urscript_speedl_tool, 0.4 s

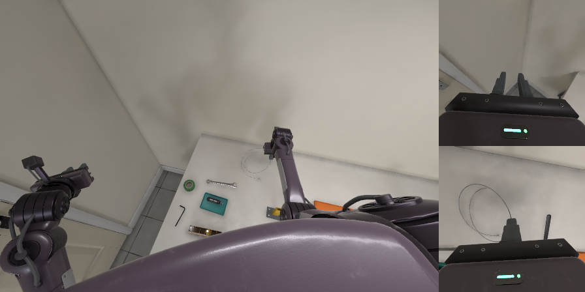R 290 743 461, 6 100 7, 100 -6 -4, 0. L -465 460 240, -43 54 72, 89 12 44, 26. Base. Camera 846, 0 81 59, 100 0 0

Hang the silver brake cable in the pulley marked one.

speedl(in_tool([0.069, -0.063, -0.184, -0.15, 0.22, -0.87]), a=5) # right
rq_move(255) # right
speedl(in_tool([0.000, 0.000, 0.000, 0.00, 0.00, 0.00]), a=5) # left
rq_move(195) # left
set_base([0.000, 0.000, 0.000])
